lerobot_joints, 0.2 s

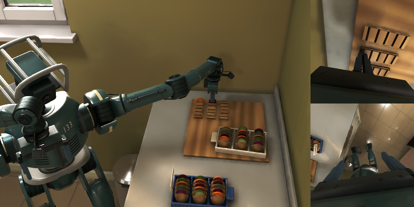R joints 152 18 -110 85 -33 100 -119, 348 -57 377, 0 0 -100, 0 -100 0, 110. L joints 118 66 88 51 66 79 -66, 29 796 48, -2 0 -100, 76 -65 -1, 4. Torso joints 339. Base. Camera 1137 -95 1136, -70 36 -62, 50 86 -7
{"right_j1.pos": 152.4, "right_j2.pos": 18.2, "right_j3.pos": -110.3, "right_j4.pos": 85.1, "right_j5.pos": -32.6, "right_j6.pos": 99.7, "right_j7.pos": -119.1, "right_grip.pos": 100, "left_j1.pos": 118.0, "left_j2.pos": 66.2, "left_j3.pos": 87.6, "left_j4.pos": 51.4, "left_j5.pos": 65.7, "left_j6.pos": 78.7, "left_j7.pos": -66.1, "left_grip.pos": 4, "t1.pos": 339.4, "forward.pos": 0.0, "left.pos": 0.0, "turn_left.pos": 0.0}

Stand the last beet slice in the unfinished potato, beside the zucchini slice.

{"right_j1.pos": 152.4, "right_j2.pos": 18.2, "right_j3.pos": -110.3, "right_j4.pos": 85.1, "right_j5.pos": -32.6, "right_j6.pos": 99.7, "right_j7.pos": -119.1, "right_grip.pos": 100, "left_j1.pos": 118.3, "left_j2.pos": 66.0, "left_j3.pos": 86.8, "left_j4.pos": 51.5, "left_j5.pos": 65.9, "left_j6.pos": 79.1, "left_j7.pos": -66.2, "left_grip.pos": 5, "t1.pos": 339.4, "forward.pos": -0.2, "left.pos": -0.1, "turn_left.pos": 0.0}
